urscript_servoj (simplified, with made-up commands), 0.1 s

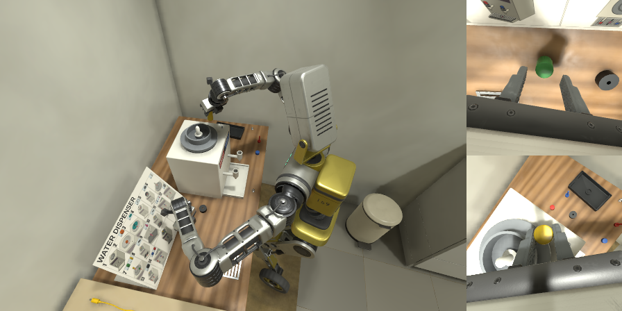R joints 122 11 -94 76 -91 98 -97, 531 -49 402, 48 -20 -86, -37 -93 1, 27. L joints 84 70 -102 104 -96 74 -136, 405 357 60, -1 0 -100, 16 -99 0, 54. Torso joints 353. Base. Camera 1 606 1066, 34 -55 -76, -86 -51 -1
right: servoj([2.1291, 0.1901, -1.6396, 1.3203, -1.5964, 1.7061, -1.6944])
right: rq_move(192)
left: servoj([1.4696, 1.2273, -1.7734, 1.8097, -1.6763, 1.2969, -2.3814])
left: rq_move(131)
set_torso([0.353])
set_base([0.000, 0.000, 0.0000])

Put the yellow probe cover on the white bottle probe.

right: servoj([2.1502, 0.0155, -1.6052, 1.0936, -1.5841, 1.7067, -1.8126])
right: rq_move(255)
left: servoj([1.4694, 1.2278, -1.7731, 1.8094, -1.6753, 1.2962, -2.3826])
set_base([0.000, 0.000, 0.0005])
